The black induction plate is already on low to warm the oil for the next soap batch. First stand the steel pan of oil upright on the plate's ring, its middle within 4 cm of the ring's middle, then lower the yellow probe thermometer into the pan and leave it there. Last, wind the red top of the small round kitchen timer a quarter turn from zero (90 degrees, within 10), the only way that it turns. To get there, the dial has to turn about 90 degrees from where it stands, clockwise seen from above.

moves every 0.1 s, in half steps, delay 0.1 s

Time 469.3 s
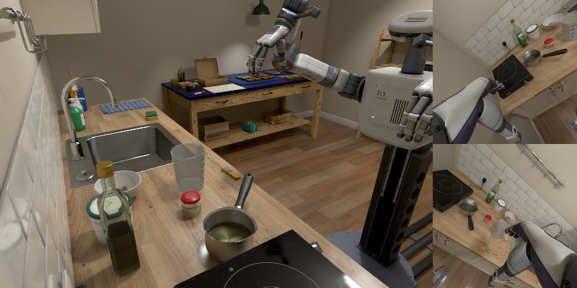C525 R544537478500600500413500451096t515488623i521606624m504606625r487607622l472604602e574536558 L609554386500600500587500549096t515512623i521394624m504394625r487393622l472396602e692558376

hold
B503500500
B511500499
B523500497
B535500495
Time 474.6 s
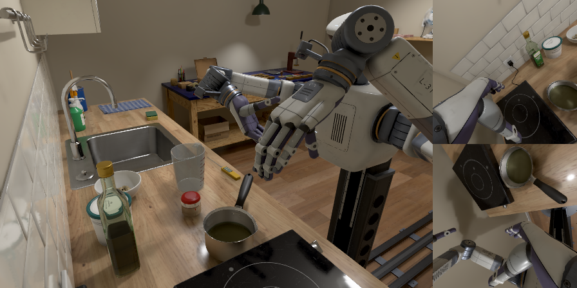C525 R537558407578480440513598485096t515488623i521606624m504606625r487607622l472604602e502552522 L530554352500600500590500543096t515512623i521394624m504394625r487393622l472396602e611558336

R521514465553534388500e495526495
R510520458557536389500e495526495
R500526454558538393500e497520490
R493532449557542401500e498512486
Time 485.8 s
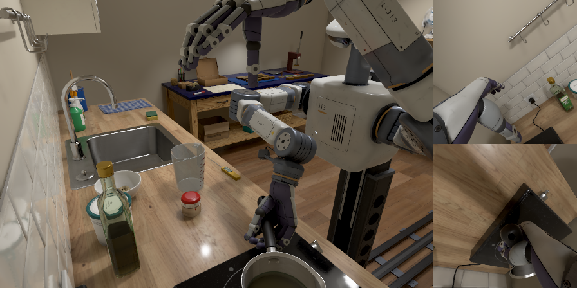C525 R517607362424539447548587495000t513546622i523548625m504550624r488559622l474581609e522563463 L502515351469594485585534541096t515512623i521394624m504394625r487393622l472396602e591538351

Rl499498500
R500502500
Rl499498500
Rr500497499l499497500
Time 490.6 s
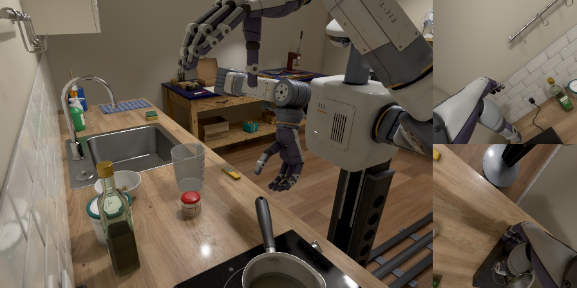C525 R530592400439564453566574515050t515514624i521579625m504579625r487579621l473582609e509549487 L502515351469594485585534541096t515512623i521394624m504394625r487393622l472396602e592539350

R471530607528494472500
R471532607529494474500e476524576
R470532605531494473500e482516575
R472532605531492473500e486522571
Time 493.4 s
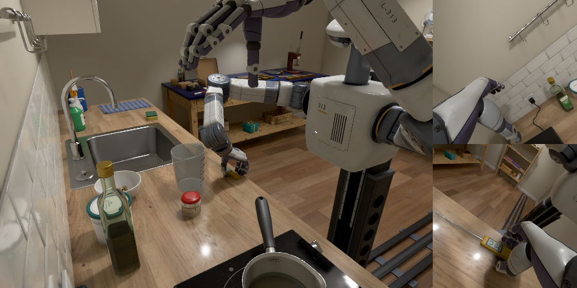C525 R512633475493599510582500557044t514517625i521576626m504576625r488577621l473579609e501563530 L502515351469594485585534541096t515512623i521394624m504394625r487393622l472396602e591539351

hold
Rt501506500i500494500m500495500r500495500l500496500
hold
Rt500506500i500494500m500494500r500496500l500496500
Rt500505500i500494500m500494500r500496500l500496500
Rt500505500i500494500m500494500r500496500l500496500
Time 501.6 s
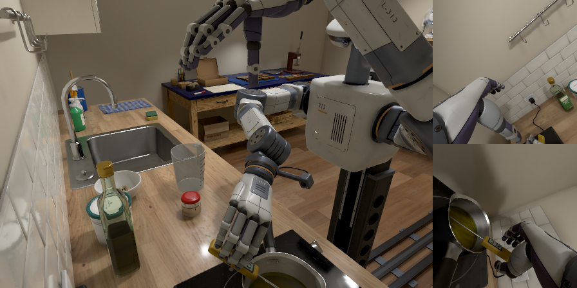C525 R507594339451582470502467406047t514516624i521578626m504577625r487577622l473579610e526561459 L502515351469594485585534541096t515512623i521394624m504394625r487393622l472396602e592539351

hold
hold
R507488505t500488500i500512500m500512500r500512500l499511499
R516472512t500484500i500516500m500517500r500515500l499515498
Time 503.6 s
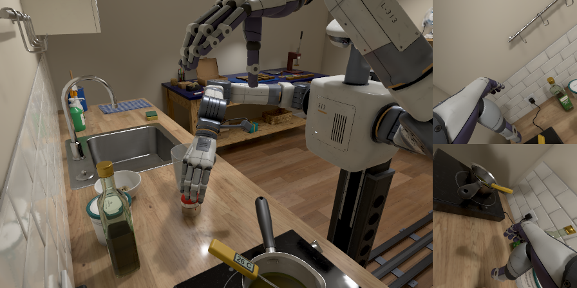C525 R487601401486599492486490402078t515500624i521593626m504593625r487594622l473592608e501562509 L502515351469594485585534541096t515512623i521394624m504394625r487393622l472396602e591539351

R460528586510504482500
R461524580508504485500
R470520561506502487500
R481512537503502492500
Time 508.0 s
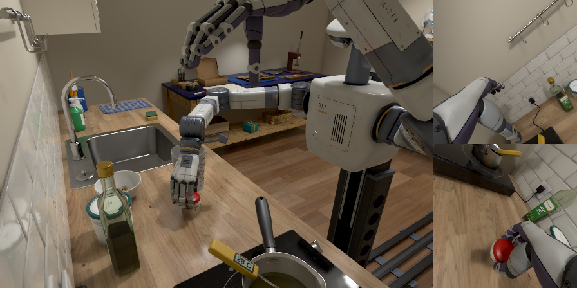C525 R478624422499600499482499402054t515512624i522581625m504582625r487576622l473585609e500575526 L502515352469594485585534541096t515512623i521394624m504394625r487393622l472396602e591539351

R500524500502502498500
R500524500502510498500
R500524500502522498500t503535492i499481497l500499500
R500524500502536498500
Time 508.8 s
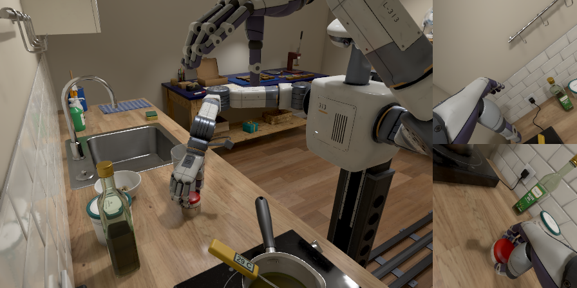C525 R478624421500600499452499412054t513512624i522580625m504582625r487575622l473583609e500573525 L503515351469594485585534541096t515512623i521394624m504394625r487393622l472396602e591539351

R498526502502558498500
R498526502502558498500
R500526502502556500500r501497499l500499500
R500526502502556498500
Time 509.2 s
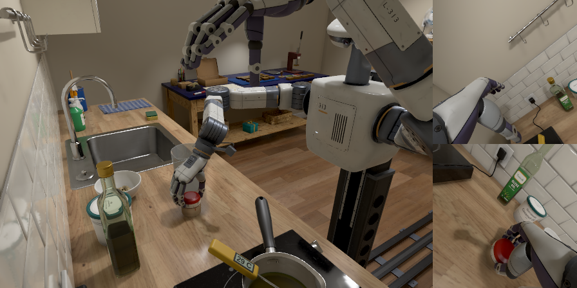C525 R478624421500600499420499440054t513512624i522580625m504582625r487575622l473583609e500573521 L502515351469594485585534541096t515512623i521394624m504394625r487393622l472396602e591539351

R500526502502558498500
R501526504502556498500
R501526504502556498500
R501526504502556498500
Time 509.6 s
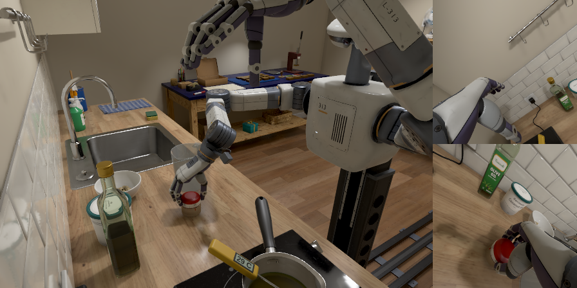C525 R478624421499600499403499474054t514513624i522581625m504583625r488575622l473582609e500574513 L502515351469594485585534541096t515512623i521394624m504394625r487393622l472396602e591539351

R501526504504556497500
R501526504504556497500
R501526504504554497500
R503526504502546498500
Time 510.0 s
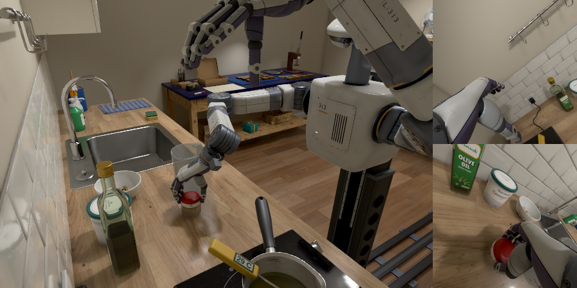C525 R477624421499600499401499511054t515513624i522581625m504583625r488575621l473582609e501575504 L502515351469594485585534541096t515512623i521394624m504394625r487393622l472396602e591539351

R503526504502534498500
R503526504502520498500
hold
hold
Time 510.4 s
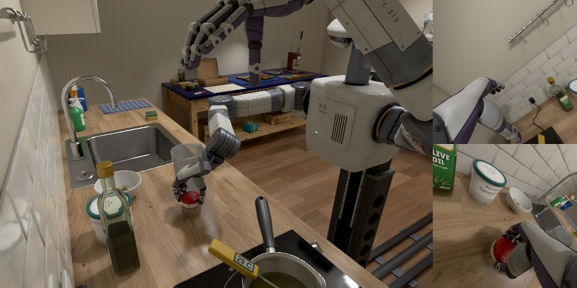C525 R477624421499600499405499531054t515513624i522581625m504583625r488575621l473582609e503576497 L502515351469594485585534541096t515512623i521394624m504394625r487393622l472396602e591539351

R502524502t502526495i499485498m500490498l500499500
R502520502t500509500i500495500m500497500r500499500
R502518502t500499500i500501500m500501500r500501500l500501500
R502514502t500497500i500503500m500503500r500503500l500504500
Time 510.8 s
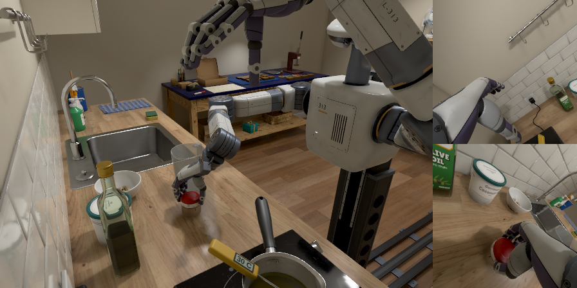C525 R477625421499600499405500531056t515512624i522582625m504584625r488575621l473581609e503576497 L502515351469594485585534541096t515512623i521394624m504394625r487393622l472396602e591539351

R502500502t500495500i500504500m500505500r500506500l500505500
R502486502t500486500i499513500m500513500r500516500l500509499
R500472500t500489500i499510500m500508500r500516500
R500460500t500494500i499505500m500503500
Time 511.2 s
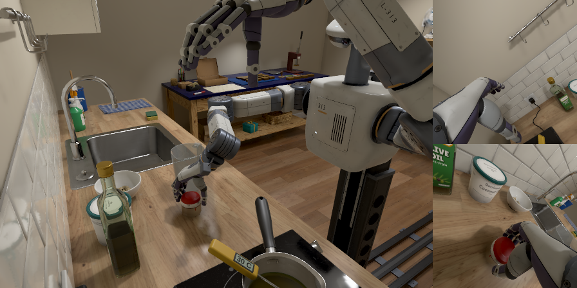C525 R478624422500600500405500531076t515502625i522592626m504593626r488587622l472590609e503577497 L502515351469594485585534541096t515512623i521394624m504394625r487393622l472396602e591539351

R500442500i500499500l500503499e498464500
R502430500t500501500i500499500e500442498
R507418505e501422504
R515414508e505412503
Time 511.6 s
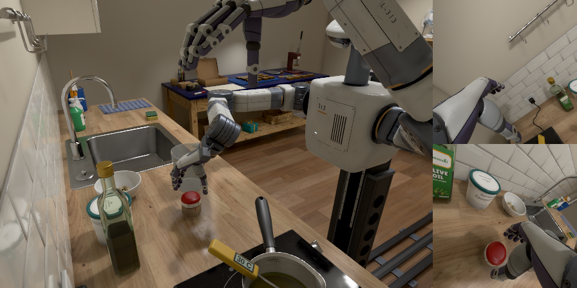C525 R478613421500600500405500531079t515500624i521593626m504594626r488594621l472594607e503570497 L502515351469594485585534541096t515512623i521394624m504394625r487393622l472396602e591539351

R524416513e508412513
R528424514e514412510
R522440513e514424512
R515462508e513444506
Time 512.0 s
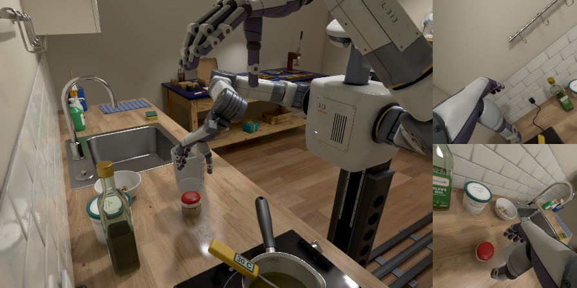C525 R483596424500600500405500531079t515500624i521593626m504594626r488594621l472594607e504552499 L502515351469594485585534541096t515512623i521394624m504394625r487393622l472396602e591539351

R506482503e508470503
hold
hold
R500502500
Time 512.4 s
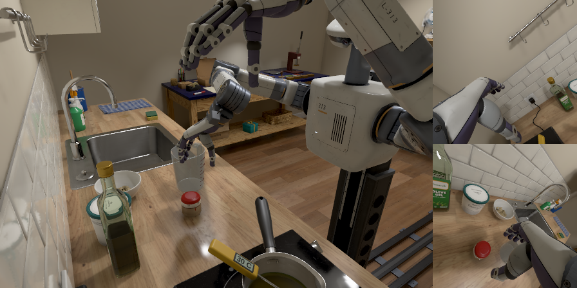C525 R484593425500600500405500531079t515500624i521593626m504594626r488594621l472594607e506545500 L502515351469594485585534541096t515512623i521394624m504394625r487393622l472396602e591539351

hold
hold
hold
hold
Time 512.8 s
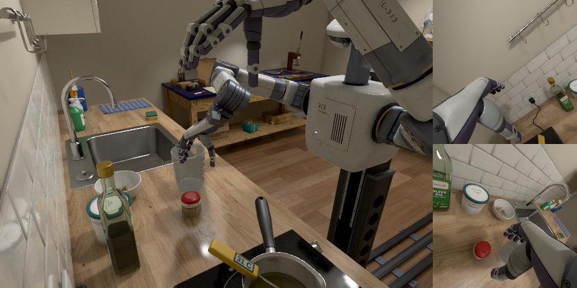C525 R484593425500600500405500531079t515500624i521593626m504594626r488594621l472594607e506545500 L502515351469594485585534541096t515512623i521394624m504394625r487393622l472396602e591539351

hold
hold
hold
hold
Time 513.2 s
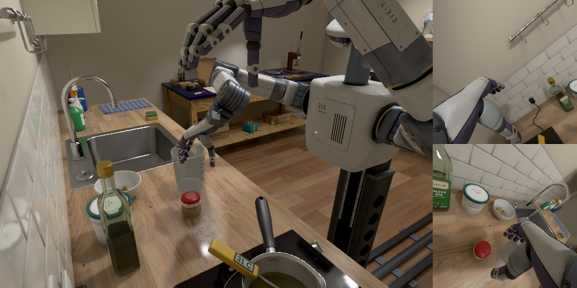C525 R484593425500600500405500531079t515500624i521593626m504594626r488594621l472594607e506545500 L502515351469594485585534541096t515512623i521394624m504394625r487393622l472396602e591539351

hold
hold
hold
hold
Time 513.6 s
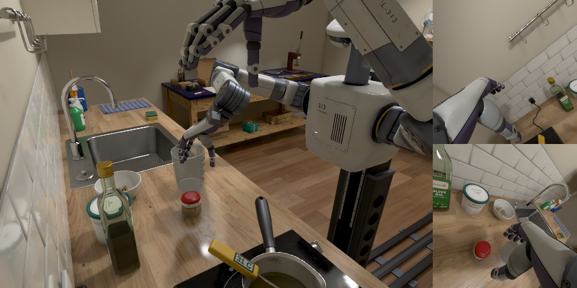C525 R484593425500600500405500531079t515500624i521593626m504594626r488594621l472594607e506545500 L502515351469594485585534541096t515512623i521394624m504394625r487393622l472396602e591539351

hold
hold
hold
hold
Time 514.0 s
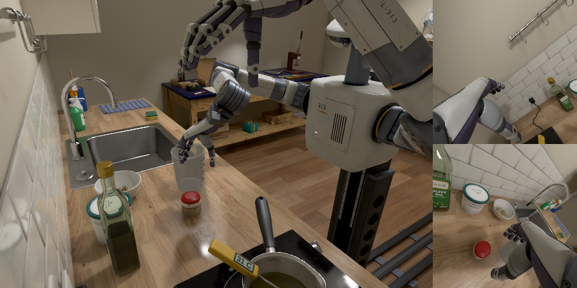C525 R484593425500600500405500531079t515500624i521593626m504594626r488594621l472594607e506545500 L502515351469594485585534541096t515512623i521394624m504394625r487393622l472396602e591539351

done
